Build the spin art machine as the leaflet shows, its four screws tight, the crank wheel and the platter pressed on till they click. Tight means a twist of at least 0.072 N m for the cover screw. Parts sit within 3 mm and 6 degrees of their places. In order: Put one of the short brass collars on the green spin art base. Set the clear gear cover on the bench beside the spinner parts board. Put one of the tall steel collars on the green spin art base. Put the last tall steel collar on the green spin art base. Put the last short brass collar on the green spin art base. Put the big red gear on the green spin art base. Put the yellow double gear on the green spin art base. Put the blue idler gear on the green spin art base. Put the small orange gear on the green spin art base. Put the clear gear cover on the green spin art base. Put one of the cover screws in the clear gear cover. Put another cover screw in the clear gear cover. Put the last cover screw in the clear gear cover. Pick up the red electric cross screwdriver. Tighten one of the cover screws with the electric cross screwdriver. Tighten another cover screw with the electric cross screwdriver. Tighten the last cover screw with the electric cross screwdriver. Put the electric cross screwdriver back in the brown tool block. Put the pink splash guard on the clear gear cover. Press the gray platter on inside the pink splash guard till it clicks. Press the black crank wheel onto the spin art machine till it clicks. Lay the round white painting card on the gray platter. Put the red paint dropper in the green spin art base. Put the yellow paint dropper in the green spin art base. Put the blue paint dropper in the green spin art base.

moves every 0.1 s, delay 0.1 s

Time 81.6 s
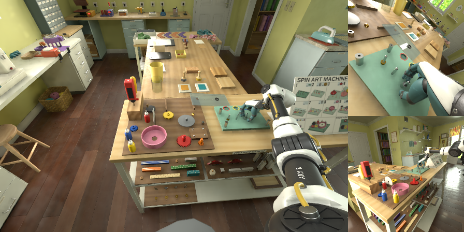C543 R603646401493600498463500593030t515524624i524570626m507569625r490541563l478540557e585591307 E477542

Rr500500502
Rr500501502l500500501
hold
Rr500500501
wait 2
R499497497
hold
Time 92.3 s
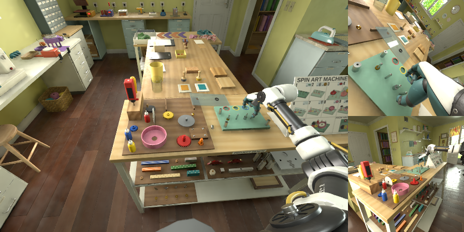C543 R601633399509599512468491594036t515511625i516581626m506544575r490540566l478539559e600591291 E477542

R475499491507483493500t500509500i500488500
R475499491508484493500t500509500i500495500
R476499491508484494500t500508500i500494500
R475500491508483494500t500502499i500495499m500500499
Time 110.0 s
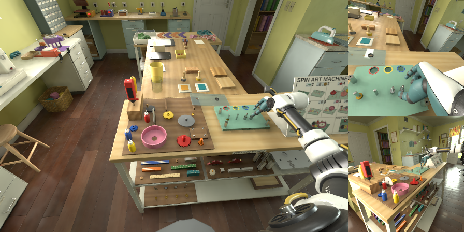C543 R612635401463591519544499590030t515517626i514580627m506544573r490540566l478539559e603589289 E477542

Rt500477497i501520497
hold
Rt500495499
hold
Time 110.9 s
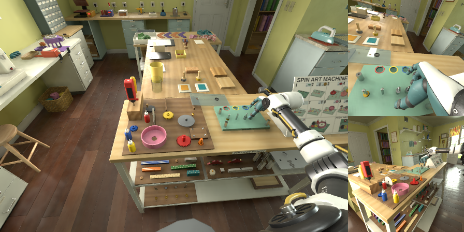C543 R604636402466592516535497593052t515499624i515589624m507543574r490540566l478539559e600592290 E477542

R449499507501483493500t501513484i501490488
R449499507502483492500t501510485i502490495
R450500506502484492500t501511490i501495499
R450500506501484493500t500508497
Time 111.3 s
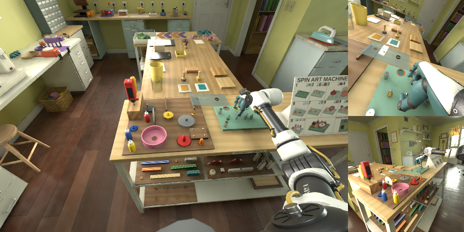C543 R584636405473596510511493599029t516515610i516574608m507543574r490540566l478539559e590600295 E477542

R449499506501483493500t500504499i501495498m500500499r500500499
R450500506501483492500i500498500m499500500r500501500
R451500506501484492500t501502499
R450500506501484493500m500500501r500500501
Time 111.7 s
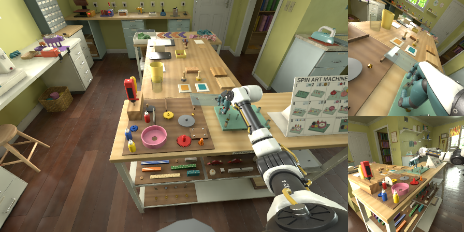C543 R564637408481598506486491599020t516521607i518569607m506543574r490540565l478539559e576606302 E477542

R450499506501483493500t500504499i500495499m501500500r500499500
R451499506502483493500t500509497i501490496m501500497r500500497l501500498
R454499505502484492500t500501500i500501500m500501500r500501500l501500500
R458502504501485493500t500498501m500500501r500500501l500500501
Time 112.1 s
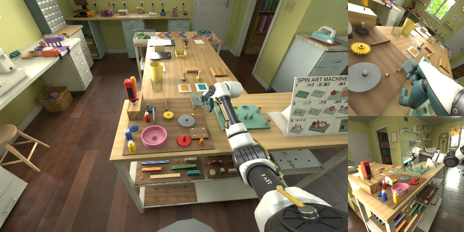C543 R544638411490599504462492592012t517526605i518565606m507543573r490540565l479539559e559607309 E477542

R469510503501489495500
R480518501501494498500
R491521500
R497518499500500500500
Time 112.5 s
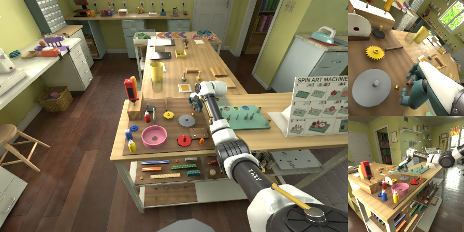C543 R531643413497600504447495585016t517525606i517569608m507543574r490540566l478539560e548606313 E477542

R500510498
hold
hold
hold
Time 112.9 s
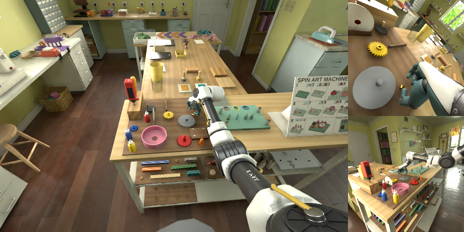C543 R530648413497600504447495585017t517525606i517569608m507543574r490540566l478539560e546607312 E477542

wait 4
R500498499
hold
hold
hold
R500503499
R500508499
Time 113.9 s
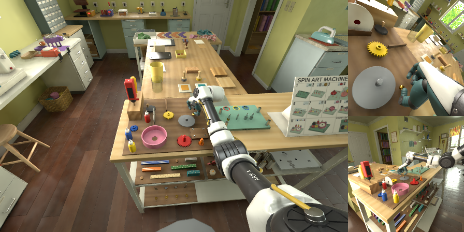C543 R530648413497600504447495585017t517525606i517569608m507543574r490540566l478539560e546607312 E477542

R499509500
R498506501
R497502502
R497499502
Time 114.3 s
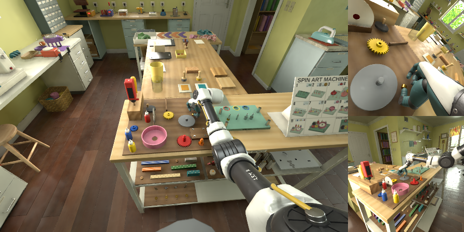C543 R530652414497600504447495585017t517525606i517569608m507543574r490540566l478539560e545606313 E477542

R497497502
R498496502
R498497502
R498496502
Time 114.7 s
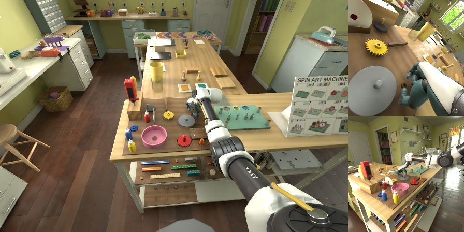C543 R529652416497600504447495585017t517525606i517569608m507543574r490540566l478539560e544604314 E477542

R498492500
R500488497
R501487495
R502488496
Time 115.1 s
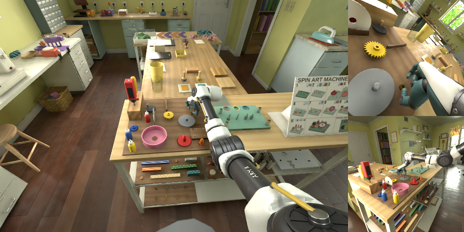C543 R529649416497600504447495585017t517525606i517569608m507543574r490540566l478539560e544604315 E477542

R501492497
R500496498
hold
hold
hold
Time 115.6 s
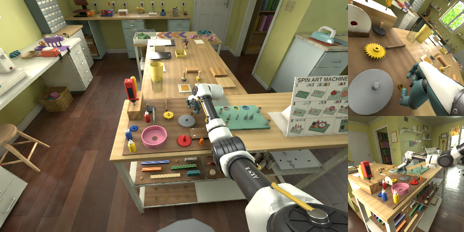C543 R529647415497600504447495585017t517525606i517569608m507543574r490540566l478539560e545604314 E477542

R500498498501501500500t500501500i500499500
R500497497502503501500
hold
hold
hold
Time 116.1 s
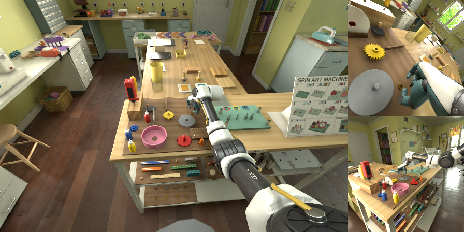C543 R530647415496600506450493586015t517525606i517568608m507543574r490540566l478539560e545606313 E477542

hold
hold
R500509498
R500518497
R500518497
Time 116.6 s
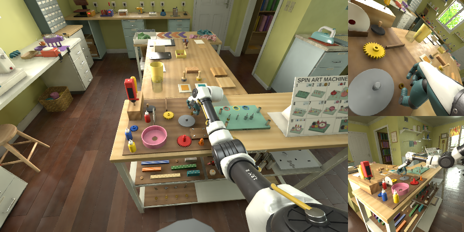C543 R530650415496600506450493586015t517525606i517568608m507543574r490540566l478539560e545606313 E477542

R500512498
hold
R499502498
hold
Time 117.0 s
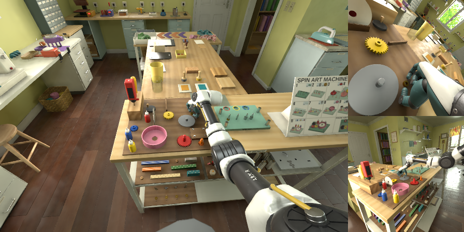C543 R530654415496600506450493586015t517526605i517568608m507543574r490540566l478539560e545607313 E477542

hold
Rt501504501i501495500
hold
Ri501495500
Ri500495500
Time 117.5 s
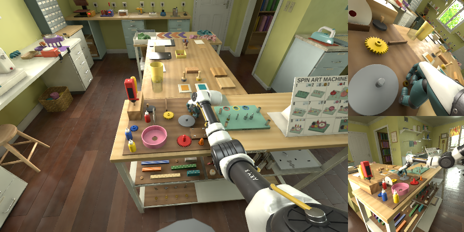C543 R530654415497600506450493586011t517528605i518565608m507543574r490540566l478539560e544606313 E477542

Rt500502501i500495500
Rt500502501i500495500
Rt500503501i500495500
Rt501504501i501495500
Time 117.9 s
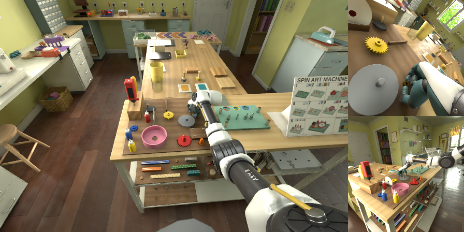C543 R530654415497600506450493586006t517530606i518559608m507543574r490540566l478539560e544606313 E477542

Rt501501500i500499499
Rt501503499i501497498m500500497r500501498l501500498
Rr500500497
Rt501503499i501495498m500500497r500500497l501500497
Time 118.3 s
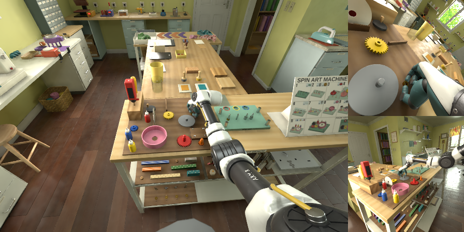C543 R530654415496600506450493586003t517532606i518558608m507543574r490540566l479539559e544606313 E477542

Rt500502499m500500497r500500497
R499500498m500500497r500500497l500500498
R499496498m500500497r500500497l500500498
R502490498
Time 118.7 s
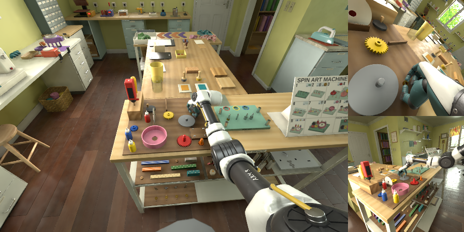C543 R530654415496600506450493586003t518533606i519558608m507543569r490540562l479539556e545606313 E477542

R514480496m500500497r500501498l500501498
R529473492
R542475489
R549481487m500501499r499501498l500501498
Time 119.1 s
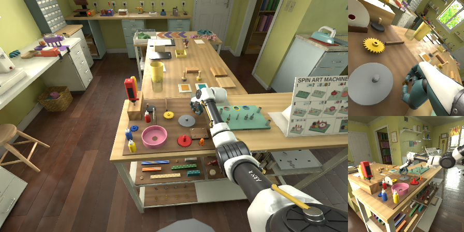C543 R536648414497600506450493586003t518533606i519558608m507543566r490541559l479540554e551607311 E477542

R551484487
R551485488
R551485488
R551484487
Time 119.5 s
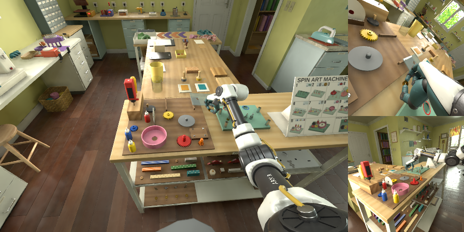C543 R556641409497600506450493586003t518533606i519558608m507544565r490542557l478541552e568606307 E477542

R551484487
R551484487
R550486487
R545490489
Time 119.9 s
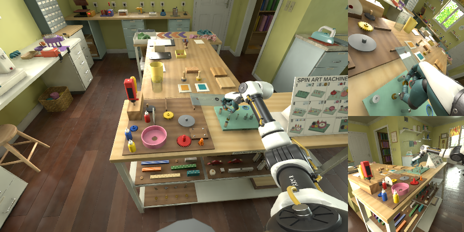C543 R578636404497600506450493586003t518533606i519558608m507544565r490542557l478541552e584598302 E477542

R529502492
R510512496
R500511498
hold
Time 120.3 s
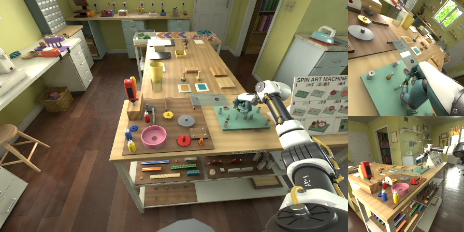C543 R590637401496600506450493586003t518533606i519558608m507544565r490542557l478541552e591594300 E477542

hold
hold
hold
R500503498499500501500
R500508497498500503500
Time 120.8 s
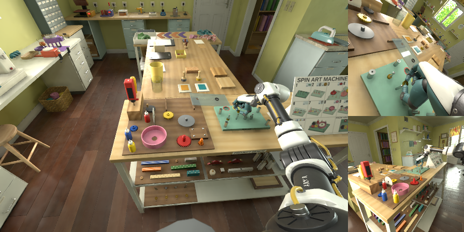C543 R591638401496600506450493586003t518533606i519558608m507544565r490542557l478541552e590594300 E477542

R500510498
R500507498
R499503498
hold
